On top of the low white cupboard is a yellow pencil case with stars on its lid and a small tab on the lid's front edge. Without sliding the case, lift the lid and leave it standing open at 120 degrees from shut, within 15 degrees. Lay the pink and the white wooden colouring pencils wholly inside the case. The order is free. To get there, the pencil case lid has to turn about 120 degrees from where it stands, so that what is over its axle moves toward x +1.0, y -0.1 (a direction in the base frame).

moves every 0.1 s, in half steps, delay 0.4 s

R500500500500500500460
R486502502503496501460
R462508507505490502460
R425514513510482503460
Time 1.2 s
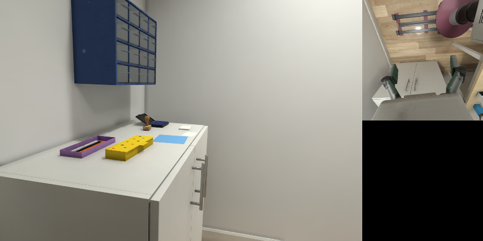C510 R630502372502600501485502401126e639362279

R394518520513472505460
R371522523518466506460
R361524525518464508460
R356526524518464508460
R355526525519462510466
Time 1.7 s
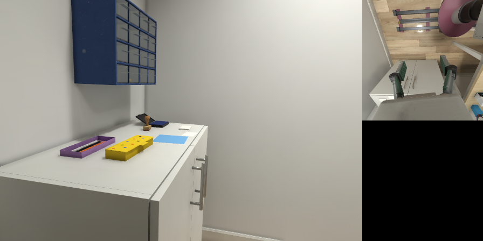C510 R624503373501600505491505401083e638362280

R353526526519462510500
R353524526521462509500
R353524526521462509500
R353524526521462509500
R353526526519462510500
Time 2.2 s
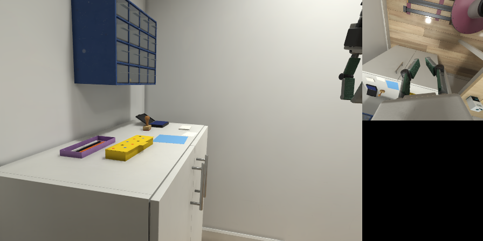C510 R596508378495599516515517403013e632363287

R353526526519462510500
R353526526518462508500
R353524526517464504500
R352524524516466502500
R352522524514466498500
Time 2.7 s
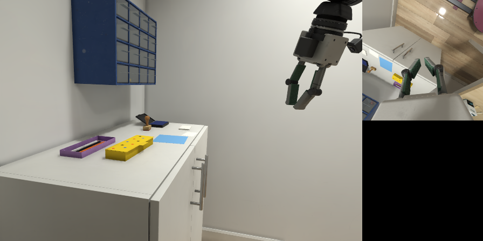C510 R567513383484595527538531413013e622367296

R354522523514468497500
R355520525512468493500
R355520525509470490500
R356520524510472487500
R356520522508474484500
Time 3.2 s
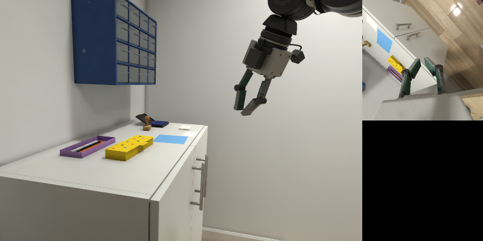C510 R538518388476592532557540429013e607374305

R356520522508476482500
R356518522507476480500
R356518524507478480500
R356518524507478480500
R356518524507478480500
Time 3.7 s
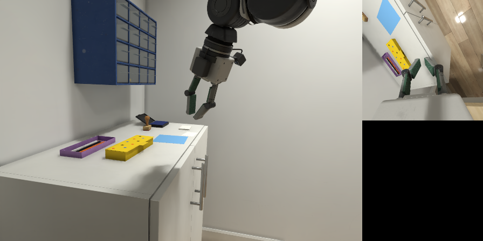C510 R509522392477592533574538444013e591383311

R356518524506476478500
R356518524506476478500
R356518522506476478500
R356518524507478480500
R358518523507478480500
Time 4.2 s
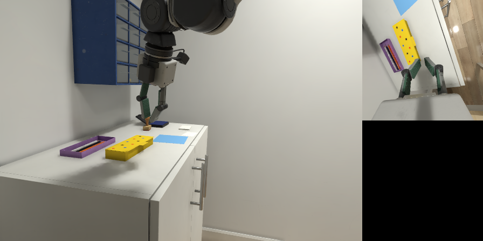C510 R480526397486593534586529458013e573398315

R365520523507478480500
R386530518507482484500
R421544513506488489500
R457544507505492496500
R482532503
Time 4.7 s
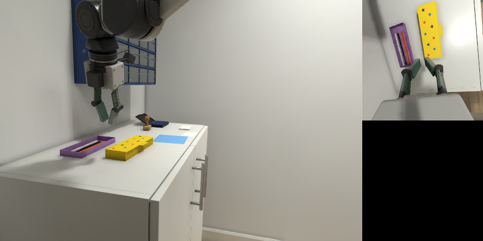C510 R451529402495593536595515473013e556422318

hold
R498504501
hold
hold
hold
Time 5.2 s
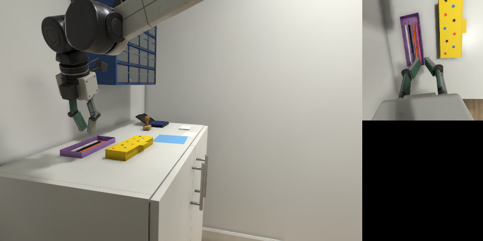C510 R438536404499592539598509481013e546446319

hold
R498518501
R496536502
R494554502
R494560502
R496556500
R496552500
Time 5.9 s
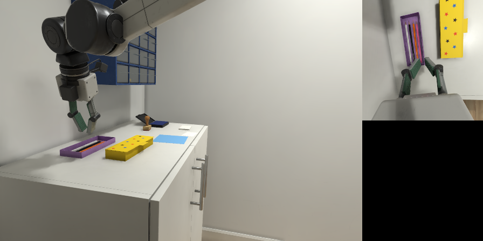C510 R438537404498592539598510481013e546446319

R497544499
R500536500
hold
R500512500
hold
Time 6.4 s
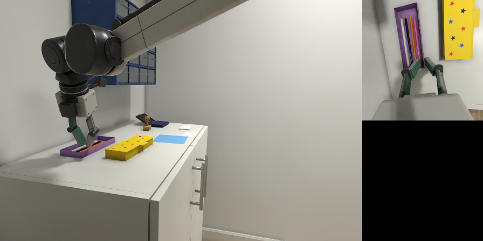C510 R437548404498592539598510481013e544455320

hold
hold
R500500500500500500487
hold
hold
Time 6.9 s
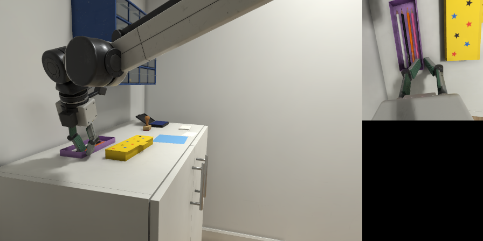C510 R437552404498592539598510481013e544459320

hold
hold
hold
hold
hold
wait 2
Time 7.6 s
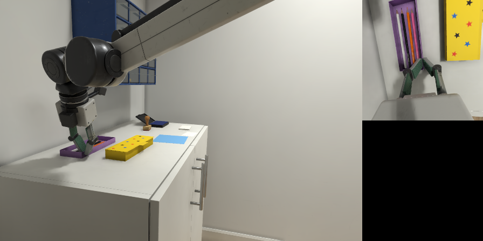C510 R437552404498592539598510481001e544459320

R500480500
R502460499
R511436491
R527428480
R556444458500502500500
R585466437
R607486419
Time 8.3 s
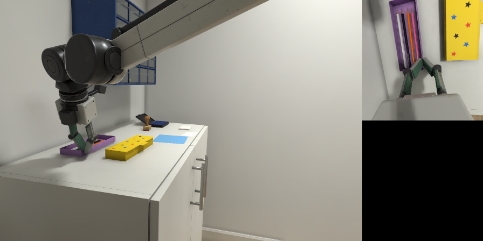C510 R437550404498592539598510481001e544457320

R617496411499502498500
R621498410498504496500
R621500410
R619500410
R619502410497504499500
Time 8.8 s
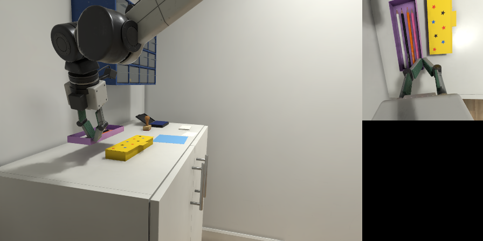C510 R448540396497592539598511481001e550432316

R612510415
R601522424499504498500
R570542445
R541560468
R516562487
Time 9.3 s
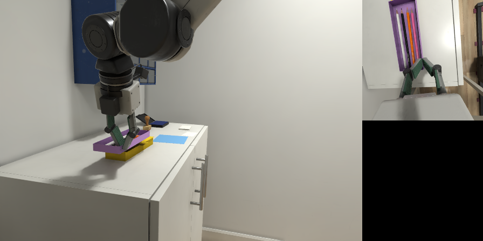C510 R472540378499592539597510479001e559409309

R505552496
R502532499
hold
R500506500
hold
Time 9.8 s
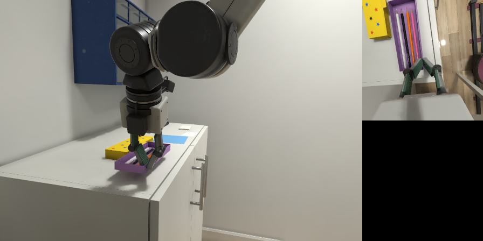C510 R486548368500592539597510478001e560406306

hold
R498500501500500500510
R500500500500500500507
hold
R500500500
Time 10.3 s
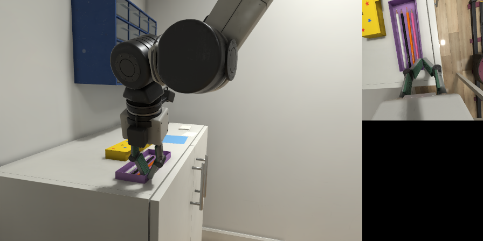C510 R486552368500592539597510477001e559409307

R500490500
R500472500
R498458516499500507500
R494452544494498518500
R488460576491496530500
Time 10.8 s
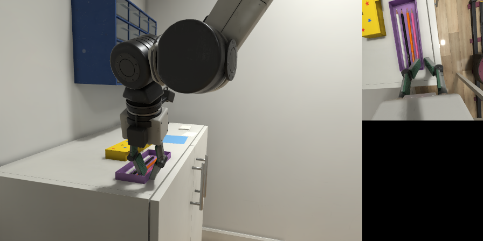C510 R486552368500592539597510477013e559409307

R483470602487494538500
R483480617488494544500
R482484624487494548500
R481486629487494548500
R481486629488494550500
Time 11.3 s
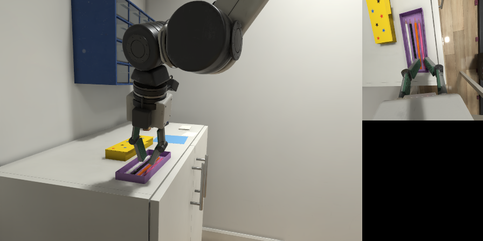C510 R484545375491593536596518478013e563404309

R483486628487492548500
R482486626487494548500
R485492612488494544500
R488504587491496536500
R492512555495496524500
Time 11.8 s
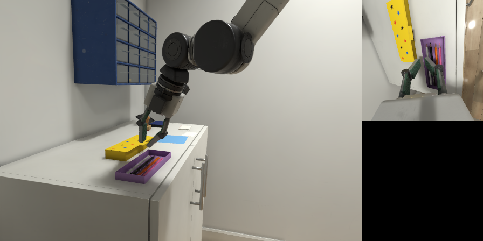C510 R480542399461588526587545479013e572406323

hold
R498506512
hold
hold
hold
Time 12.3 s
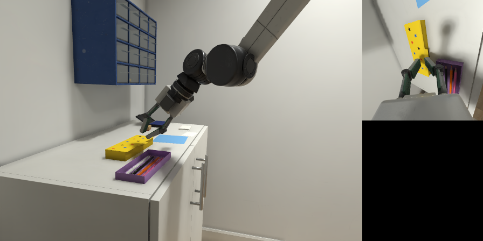C510 R478541418439577518574563478013e577414337

hold
hold
R500500500500500500540
R500500500500500500540
R500500500500500500540
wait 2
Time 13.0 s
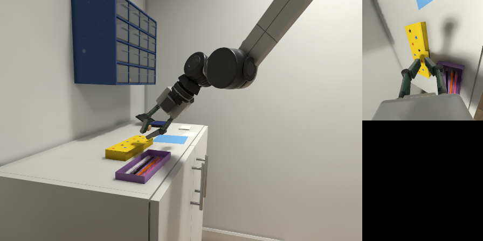C510 R478542419438577518573564478013e577416338

hold
R497510499
R492526501
R483536505
R469532508
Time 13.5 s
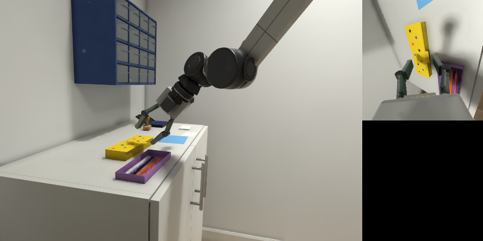C510 R478542419438577518573564478056e577416338

R465516510
R471496508
R481482506
R491472504
R493460503
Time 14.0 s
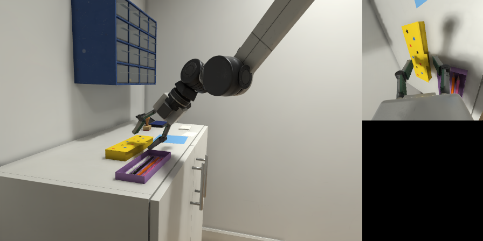C510 R475547419438577518573564478056e575420339

R491450504
R483442505
R474438506
R465442510
R456448514
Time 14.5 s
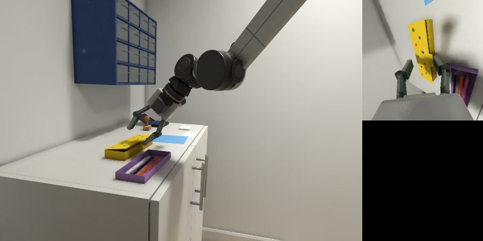C510 R471542420438577518574564478056e574420339

R448456515
R442466517
R436476518
R435486520
R437496519
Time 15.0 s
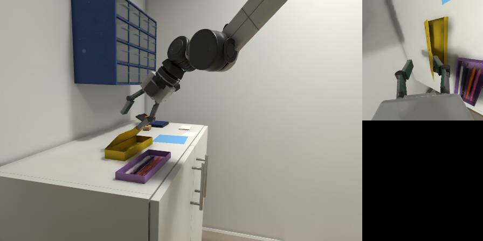C510 R465531422439577518574564478056e575416336

R446502516
R453510513
R459514510
R469514508
hold
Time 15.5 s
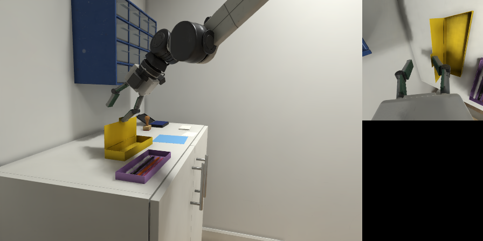C510 R453527426439577518574564478056e570422336

R496500502
R510488498
R521476494
R531468492
R531470492
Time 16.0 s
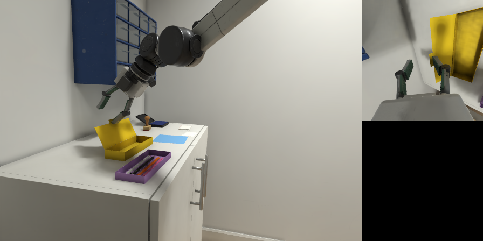C510 R446529428438577518574564478056e566429337

R521480494
hold
hold
hold
hold
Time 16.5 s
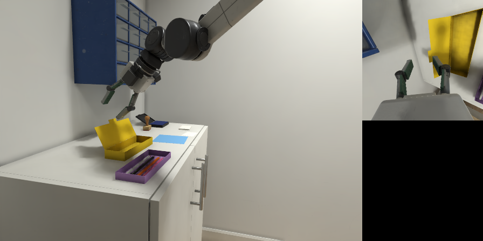C510 R451525426438577518573564478056e569423336

R511508478497498493460
R523516456496498484460
R542528422494498474460
R554536400493498466460
R563542384490498459468
R566544376489498457500
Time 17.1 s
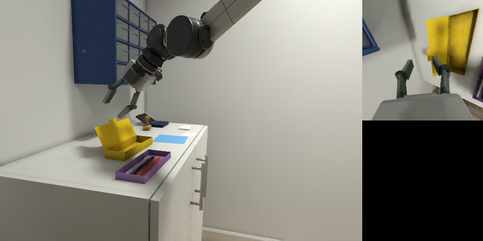C510 R452524425440578517575563478050e570422335

R570544374486498456500
R570544374486498456500
R571544374486496454500
R569544372487496453500
R568544375488496455500
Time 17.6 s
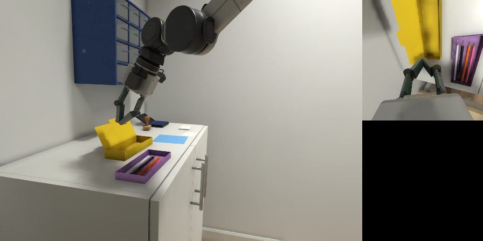C510 R463532404459590512587543476000e569413328

R564544381489498457500
R549548409491498467500
R532550441493500477500
R516540470
hold
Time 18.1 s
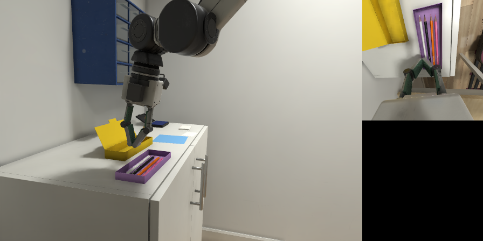C510 R477540379487599504596514476000e567408320

hold
R502502499
hold
hold
hold
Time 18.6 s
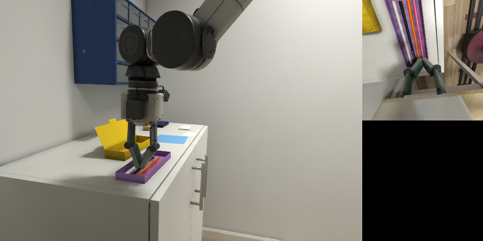C510 R482548369499600500597501476000e563411317

R502514499
R502526499500502500500
R502532499
R500528500
R500518500
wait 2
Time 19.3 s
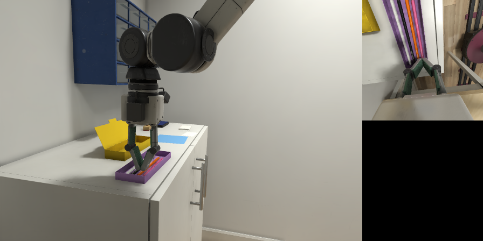C510 R482550369500600500597500475000e562412317

hold
hold
R500502500
hold
hold
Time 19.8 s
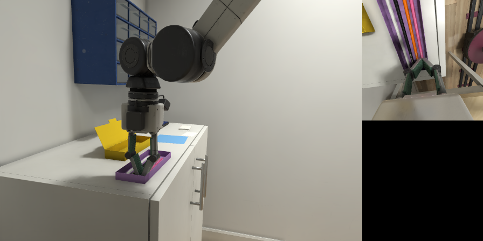C510 R482554369500600500597500475000e561414318

R500504500
hold
R500504500
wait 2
R496504500500504500500
R492504501500508500500
R488502503500512500500
R486504503500512500500
R489502505
hold
R496500502
